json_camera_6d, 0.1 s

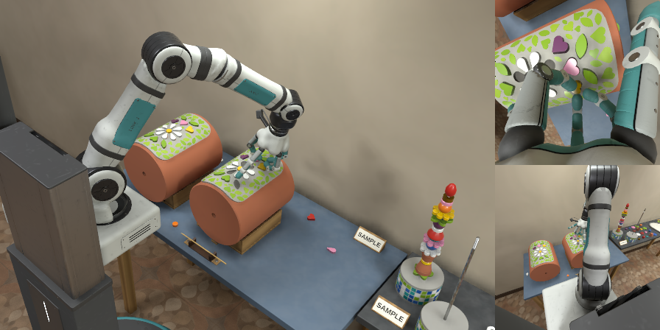R 49 -9 1744, -27 63 73, 86 49 -11, 16, tips 0 -15 131, 109 -35 133, 10 13 131, -10 12 131, -112 -36 130. Base. Camera 1298, 4 -79 -61
{"arm": {"position": [0.049, -0.009, 1.744], "rotation": [0.427, -0.599, 0.677, 0.863, 0.495, -0.107], "gripper": 0.016, "thumb": [0.000, -0.015, 0.131], "index": [0.109, -0.035, 0.133], "middle": [0.010, 0.013, 0.131], "ring": [-0.010, 0.012, 0.131], "little": [-0.112, -0.036, 0.130]}, "base": [0.000, 0.000, 0.000]}

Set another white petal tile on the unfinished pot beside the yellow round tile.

{"arm": {"position": [0.047, -0.047, 1.760], "rotation": [0.322, -0.609, 0.725, 0.914, 0.400, -0.070], "gripper": 0.035, "thumb": [0.000, -0.025, 0.133], "index": [0.112, -0.036, 0.130], "middle": [0.014, 0.020, 0.132], "ring": [-0.014, 0.020, 0.132], "little": [-0.112, -0.036, 0.130]}, "base": [0.000, 0.000, 0.000]}
